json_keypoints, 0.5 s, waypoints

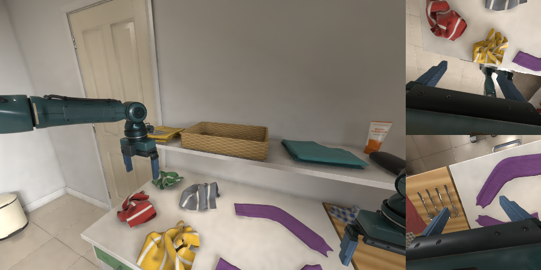R 449 -229 1049, 0 0 -100, 0 100 0, 110. L 441 405 1138, 0 0 -100, 0 -100 0, 110. Base. Head 23 17. Camera 115 36 1408, 88 37 -30, 39 -92 0
{"right": {"points": [448.8, -229.0, 1169.4, 448.8, -293.7, 1049.2, 448.8, -163.7, 1049.5]}, "left": {"points": [441.1, 405.6, 1257.7, 441.2, 340.5, 1137.7, 441.0, 470.5, 1137.6]}, "base": [0.0, 0.0, 0.000], "head": [0.400, 0.300]}

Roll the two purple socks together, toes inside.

{"right": {"points": [441.2, -283.6, 1161.3, 441.1, -348.5, 1041.2, 441.2, -218.5, 1041.3]}, "left": {"points": [441.1, 405.5, 1258.0, 441.1, 340.5, 1138.0, 441.1, 470.5, 1138.0]}, "base": [-0.1, -0.1, 0.000], "head": [0.402, 0.300]}
